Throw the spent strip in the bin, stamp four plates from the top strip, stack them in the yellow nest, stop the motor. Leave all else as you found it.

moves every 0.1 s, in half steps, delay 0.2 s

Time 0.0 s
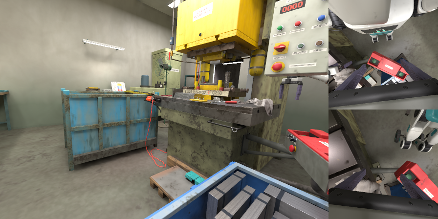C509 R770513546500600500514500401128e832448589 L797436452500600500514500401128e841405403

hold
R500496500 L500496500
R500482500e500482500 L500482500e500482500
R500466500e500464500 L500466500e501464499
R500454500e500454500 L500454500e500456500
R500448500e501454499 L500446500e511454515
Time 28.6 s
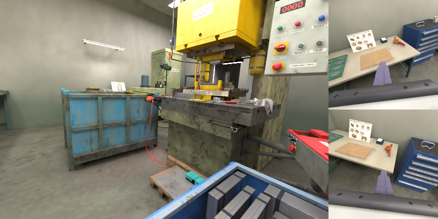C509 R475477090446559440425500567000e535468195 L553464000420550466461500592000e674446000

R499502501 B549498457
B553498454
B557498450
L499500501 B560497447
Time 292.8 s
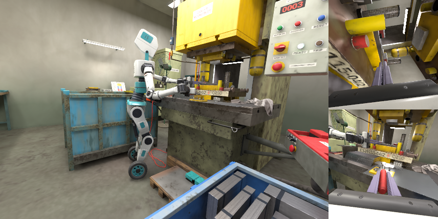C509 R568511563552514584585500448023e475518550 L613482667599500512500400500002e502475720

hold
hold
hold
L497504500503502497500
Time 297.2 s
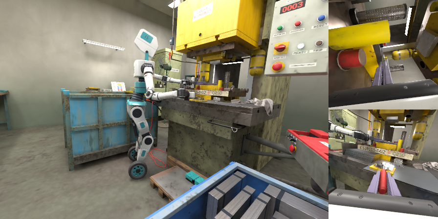C509 R568518563552513584585500448023e474519551 L628482679600500510500400500002e503472719

R494506500
R500502494
R503504495
R504506502
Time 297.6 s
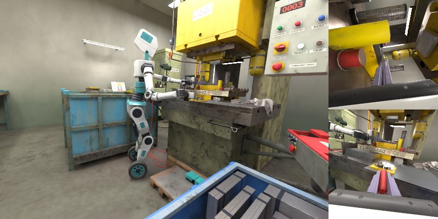C509 R567520563553514584585500447023e472520552 L628482679600500510500400500002e503472719

R504510502
R503512503
hold
hold
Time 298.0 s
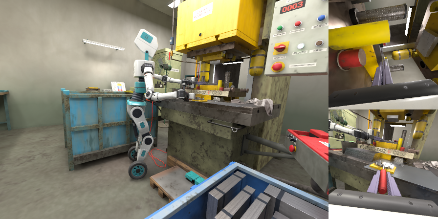C509 R568521563552514584585500447023e473519552 L628482679600500510500400500002e503472720

hold
hold
hold
R503498500
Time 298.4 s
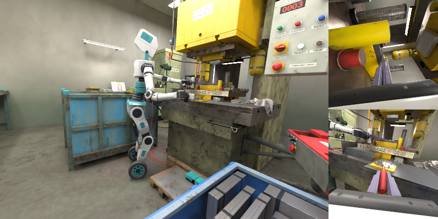C509 R568522563552513584585500447023e473519552 L628482679600500510500400500002e503472720

hold
hold
R503500500
hold
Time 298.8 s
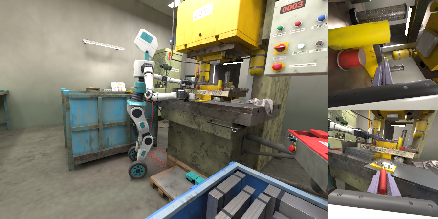C509 R568522563552514584585500447023e473519552 L628482679600500510500400500002e503472720

hold
hold
hold
hold
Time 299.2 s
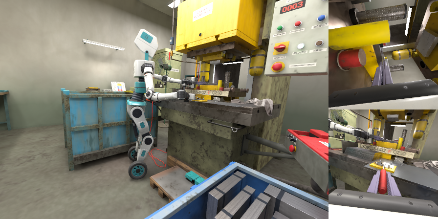C509 R568522563552514584585500447023e474519552 L628482679600500510500400500002e503472720

hold
hold
hold
hold
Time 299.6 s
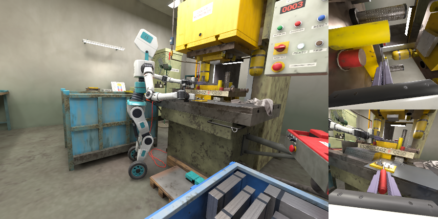C509 R568522563552514584585500447023e474519552 L628482679600500510500400500002e503472720

hold
hold
hold
hold
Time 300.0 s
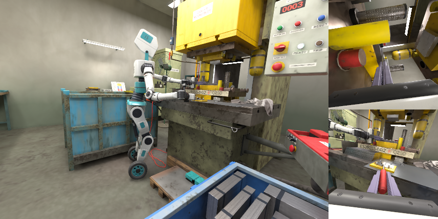C509 R568522563552514584585500447023e474519552 L628482679600500510500400500002e503472720

hold
hold
hold
hold
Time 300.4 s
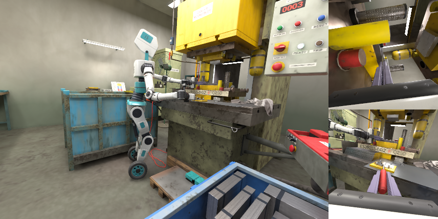C509 R568522563552514584585500447023e474519552 L628482679600500510500400500002e503472720

hold
hold
hold
hold
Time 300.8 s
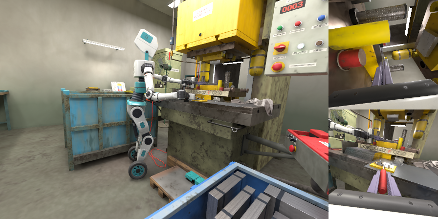C509 R568522563552514584585500447023e474519552 L628482679600500510500400500002e503472720

hold
hold
hold
L501502501500500500500
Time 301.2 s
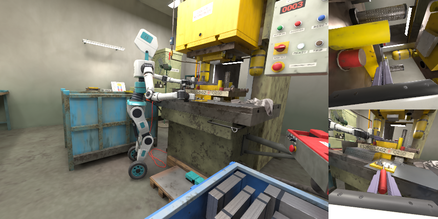C509 R568522563552514584585500447023e474519552 L628482679600500510500400500002e503472720

hold
hold
hold
L500500500
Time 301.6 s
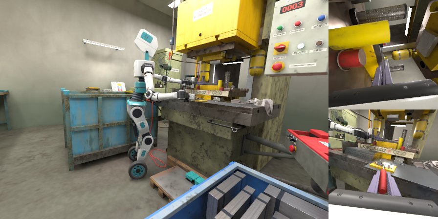C509 R568522563552513584585500448023e474519552 L628482679600500510500400500002e503472720

hold
hold
hold
R515498519 L500500500500500500528
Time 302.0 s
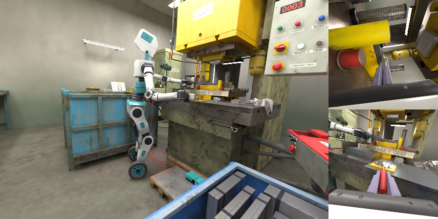C509 R568522563552513584585500448023e474519552 L628482679600500510500400500002e503472720

R526498538
R528498550
R528498550
R529492547
